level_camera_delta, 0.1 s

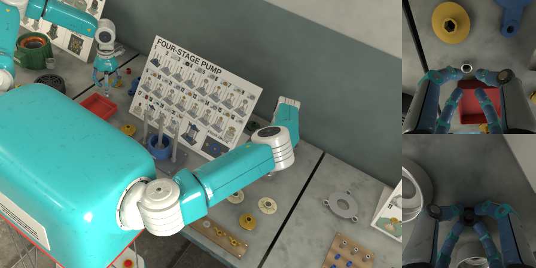R 372 992 850, -1 100 1, 48 0 88, 24, tips 0 -19 122, 19 0 122, 0 19 123, -18 0 122. L -235 945 1072, -2 99 -10, 98 4 19, 29, tips 0 21 123, 21 0 123, 0 -21 123, -21 0 123. Base. Camera 1004, 9 74 67, 99 -13 0

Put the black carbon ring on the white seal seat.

R491474491500497500485t500504499i496500498m500494498r505500498 L500500500500500500501t500500500i500500500m500500500r500500500
